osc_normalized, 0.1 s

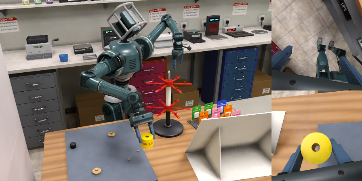R 541 -580 158, 49 -31 -81, -53 -85 1, 60. L 328 257 244, 0 0 -100, 0 -100 0, 110. Base. Camera 1074 -1483 907, -49 76 -42, 85 53 -3

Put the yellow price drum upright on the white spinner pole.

[-0.016, 0.101, 0.109, -0.001, -0.002, 0.046, -0.04, 0.000, 0.000, 0.000, 0.000, 0.000, 0.000, -1.00, 0.000, 0.000, 0.000]
